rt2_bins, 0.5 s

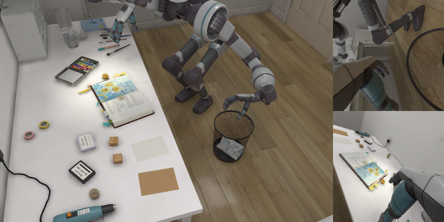R 670 -5 930, 0 0 -100, 100 0 0, 119, tips 21 -14 152, 30 130 154, 6 130 155. L 304 530 441, 81 -11 -58, 13 99 0, 90, tips 22 -3 153, 30 -113 154, 6 -113 154. Camera 1570 1159 1773, -52 -49 -70, -69 72 0

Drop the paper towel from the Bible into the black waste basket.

0 128 128 128 128 128 128 0 128 128 128 128 128 128 128 128 128 106 131 188 128 128 128 61 128 128 128 128 128 128 128 128 128
